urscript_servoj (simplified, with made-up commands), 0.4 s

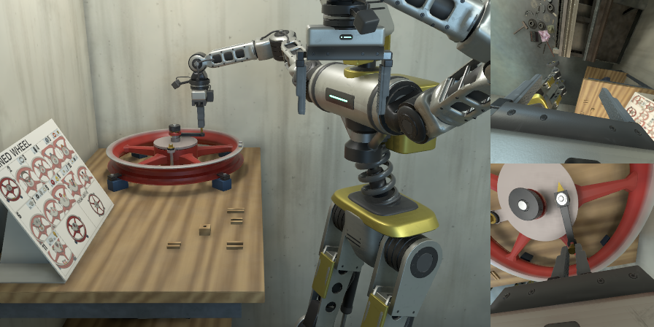R joints 48 111 -65 80 -74 78 -5, 227 -662 158, 0 0 -100, -42 -91 0, 13. L joints 161 60 -126 95 -55 115 -85, 340 350 433, 0 0 -100, 89 -46 0, 110. Torso joints 464. Base. Camera 799 1035 616, -38 -87 -32, -92 40 -1
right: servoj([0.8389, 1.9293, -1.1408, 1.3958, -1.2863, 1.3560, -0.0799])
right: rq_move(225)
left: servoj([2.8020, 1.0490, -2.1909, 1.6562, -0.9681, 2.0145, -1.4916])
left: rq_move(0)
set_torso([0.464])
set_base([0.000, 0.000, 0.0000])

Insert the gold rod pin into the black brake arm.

right: servoj([0.8363, 1.9256, -1.1576, 1.3975, -1.2838, 1.3359, -0.0794])
right: rq_move(255)
set_base([0.000, 0.000, 0.0004])
